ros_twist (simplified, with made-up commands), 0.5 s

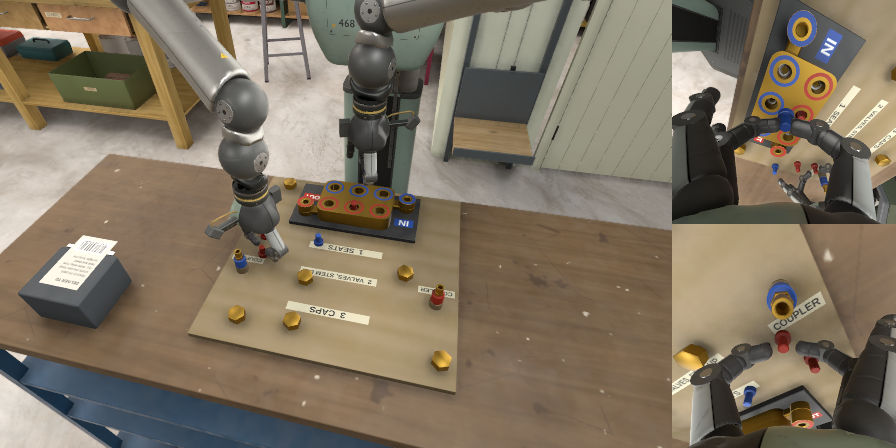R 548 -134 26, -2 -3 -100, -48 -88 4, 24, tips 0 -22 128, 23 101 131, 0 20 131, -23 103 129. L 383 39 114, -3 -1 -100, 94 33 -3, 7, tips 0 14 128, 23 -77 145, 0 -10 130, -23 -80 145. Base. Camera 1013 140 618, -68 -18 -71, -24 97 -2

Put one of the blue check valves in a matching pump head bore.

right_twist: {linear: {x: 0.001, y: 0.000, z: -0.001}, angular: {x: 0.00, y: 0.00, z: 0.00}}
right_gripper: {position: 0.024}
right_thumb: {thumb_x: 0.000, thumb_y: 0.000, thumb_z: 0.000}
right_index: {index_x: 0.000, index_y: 0.000, index_z: 0.000}
right_middle: {middle_x: 0.000, middle_y: 0.000, middle_z: 0.000}
right_ring: {ring_x: 0.000, ring_y: 0.000, ring_z: 0.000}
left_twist: {linear: {x: -0.041, y: -0.015, z: -0.052}, angular: {x: 0.00, y: 0.00, z: 0.04}}
left_gripper: {position: 0.000}
left_thumb: {thumb_x: 0.000, thumb_y: 0.000, thumb_z: 0.000}
left_index: {index_x: 0.000, index_y: 0.000, index_z: 0.000}
left_middle: {middle_x: 0.000, middle_y: 0.000, middle_z: 0.000}
left_ring: {ring_x: 0.000, ring_y: 0.000, ring_z: 0.000}
cmd_vel: {linear: {x: 0.000, y: 0.000}, angular: {z: 0.000}}
